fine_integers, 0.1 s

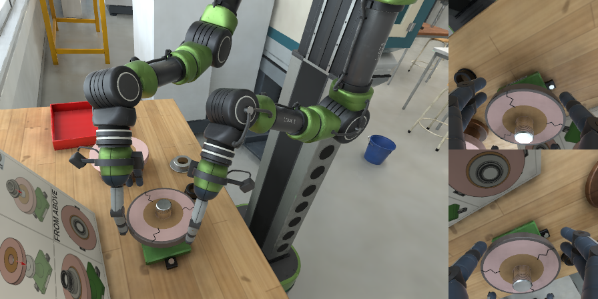R 544 205 105, -13 1 -99, -37 -93 4, 105, tips 0 -62 146, 12 60 146, -12 61 146. L 416 275 103, 8 -10 -99, 58 82 -4, 104, tips 0 61 146, 12 -60 147, -12 -60 147. Base. Camera 603 631 577, -43 -68 -60, -89 43 15
54350,20517,10450,30609,-5912,-1966,10517,0,-6176,14593,1151,6030,14645,-1152,6071,14637,41584,27470,10300,9131,28958,-1127,10444,0,6147,14580,1151,-6007,14683,-1151,-6008,14683,0,0,0

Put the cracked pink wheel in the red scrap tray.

54254,20546,7511,30548,-6359,-2008,10569,0,-6201,14587,1152,6065,14639,-1151,6135,14627,41677,27415,7522,9108,28939,-1142,10490,0,6174,14574,1152,-6043,14677,-1151,-6042,14677,-6,12,5
